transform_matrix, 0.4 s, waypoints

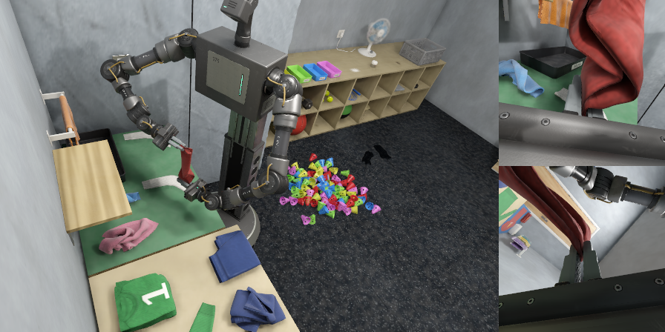R 390 -12 1151, 0 100 0, -88 0 47, 6. L 386 -27 932, 0 -100 1, -100 0 0, 4. Base. Camera 1138 690 2058, -65 -32 -69, -56 81 15
right matrix: -0.472 -0.882 0.003 0.390 0.003 0.002 1.000 -0.012 -0.882 0.472 0.002 1.151; gripper: 0.006
left matrix: -0.002 -1.000 0.002 0.386 0.008 -0.002 -1.000 -0.027 1.000 -0.002 0.008 0.932; gripper: 0.004
base: 0.000 0.000 0.000

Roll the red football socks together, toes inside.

right matrix: -0.884 -0.468 -0.001 0.390 -0.001 0.000 1.000 -0.012 -0.468 0.884 -0.001 1.151; gripper: 0.000
left matrix: -0.002 -1.000 -0.001 0.381 0.008 0.001 -1.000 -0.027 1.000 -0.002 0.008 0.936; gripper: 0.000
